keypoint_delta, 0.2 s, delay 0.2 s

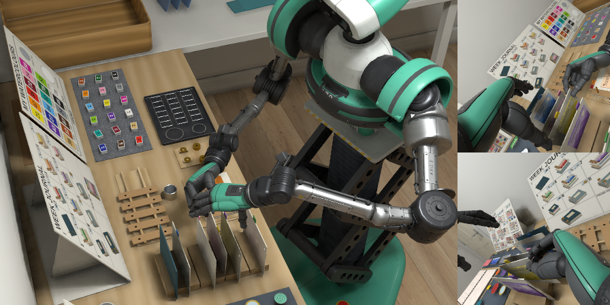R -40 1436 1262, 31 22 -92, -95 -3 -32, 0, tips 15 41 125, 24 55 126, 6 54 126, -10 40 66, -21 39 60. L -10 1347 1167, -21 98 8, 93 22 -29, 96, tips 15 12 123, 21 -106 124, 4 -106 125, -13 -107 122, -28 -104 102. Base. Camera 1553, 1 70 71, 100 -1 0

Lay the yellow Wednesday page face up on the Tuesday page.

R476441568497522505497521505t502520491i498490496m499490495r500500496l501500496 L500500500 B500500500
